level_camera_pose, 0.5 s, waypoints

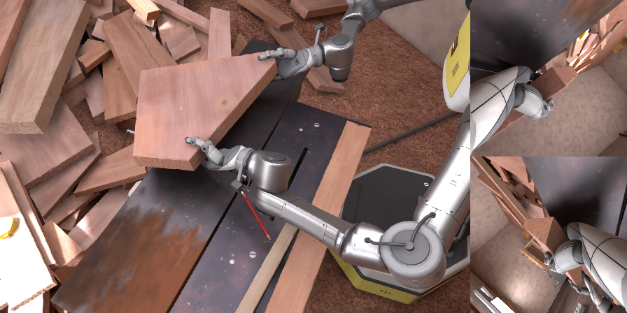R 75 714 910, -87 -44 -20, -45 89 3, 54, tips 21 61 123, 21 132 125, 3 131 130, -14 124 128. L -116 736 623, -77 -42 48, 33 -91 -26, 55, tips 21 -57 124, 24 -128 128, 6 -129 130, -13 -125 127. Camera 1678, 0 79 61, 100 0 0
R519679477413456480455589503054t500500500i500500500m500500500r500500500 L471684406423458548533409474055t500500500i500500500m500500500r500500500

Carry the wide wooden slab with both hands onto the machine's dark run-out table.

R550674516415450484449585508039t505523480i505476511m504480506r503488504 L498679448428451549537413468040t506474477i501518508m501517505r501514505
